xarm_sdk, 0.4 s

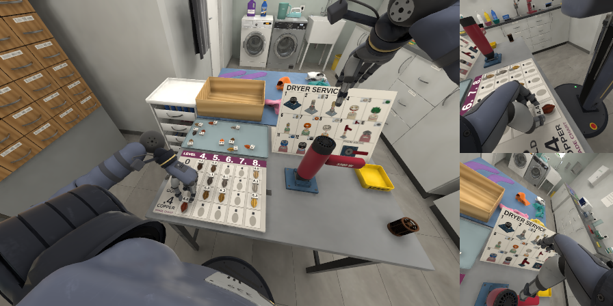R 622 -47 341, 0 0 -100, 100 0 0, 96, tips 15 -12 123, 21 106 124, 4 106 125, -13 107 122, -28 104 102. L 256 281 39, -39 -13 -91, -30 95 0, 10, tips 15 -29 124, 15 -63 126, 7 -45 63, -10 -43 56, -22 -41 51. Base. Head 27 49. Camera 120 36 549, 58 30 -75, 46 -89 0
right.set_servo_cartesian([622.1, -47.3, 341.2, -180.0, 0.0, 90.0])
right.set_gripper_position(850)
right.move_thumb(15.0, -12.0, 123.1)
right.move_index(21.1, 105.6, 124.2)
right.move_middle(4.0, 106.3, 125.3)
right.move_ring(-12.5, 106.7, 121.6)
right.move_little(-28.2, 104.4, 102.2)
left.set_servo_cartesian([255.6, 281.0, 38.9, -179.7, -24.2, -162.4])
left.set_gripper_position(89)
left.move_thumb(15.2, -29.1, 124.2)
left.move_index(15.1, -63.2, 125.5)
left.move_middle(6.7, -45.1, 62.6)
left.move_ring(-10.0, -43.1, 55.7)
left.move_little(-21.9, -41.5, 50.7)
base.move(0.0, 0.0, 0.0)
head.move(27.5, 48.8)

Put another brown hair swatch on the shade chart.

left.set_servo_cartesian([254.5, 281.6, 29.5, -179.7, -24.2, -162.4])
left.set_gripper_position(0)
left.move_thumb(16.2, -38.1, 122.2)
left.move_index(16.1, -54.2, 123.5)
left.move_middle(6.7, -45.2, 62.5)
left.move_ring(-10.4, -42.5, 55.8)
left.move_little(-21.3, -41.0, 51.1)
base.move(-0.1, 0.0, 0.0)
head.move(27.5, 48.7)
